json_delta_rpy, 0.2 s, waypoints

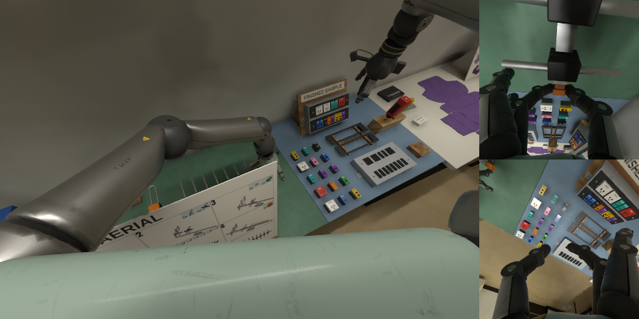R 632 -481 413, 0 0 -100, 86 -51 0, 27, tips 0 -23 145, 23 93 137, 0 21 146, -23 102 129. L 517 -173 113, 9 -23 -97, 93 37 0, 14, tips 0 17 145, 23 -77 145, 0 -15 146, -23 -77 145. Base. Camera 126 -10 848, 52 -3 -86, -7 -100 0

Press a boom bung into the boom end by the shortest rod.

{"right": {"position": {"x": -0.5, "y": 1.1, "z": 0.8}, "rotation": {"roll": -0.2, "pitch": 0.0, "yaw": 0.0}, "thumb": {"thumb_x": 0.0, "thumb_y": -0.1, "thumb_z": -0.1}, "index": {"index_x": 0.0, "index_y": 4.6, "index_z": -4.2}, "middle": {"middle_x": 0.0, "middle_y": -0.1, "middle_z": 0.0}, "ring": {"ring_x": 0.0, "ring_y": 0.1, "ring_z": -0.1}}, "left": {"position": {"x": -2.7, "y": 9.1, "z": -1.0}, "rotation": {"roll": 0.4, "pitch": 0.1, "yaw": 0.1}, "grip": 0.00, "thumb": {"thumb_x": 0.0, "thumb_y": -25.5, "thumb_z": -13.0}, "index": {"index_x": 0.0, "index_y": -1.3, "index_z": -0.7}, "middle": {"middle_x": 0.0, "middle_y": 37.5, "middle_z": -23.0}, "ring": {"ring_x": 0.0, "ring_y": -0.3, "ring_z": 0.1}}, "base": {"forward": 0.0, "left": 0.1, "turn_left": 0.0}}
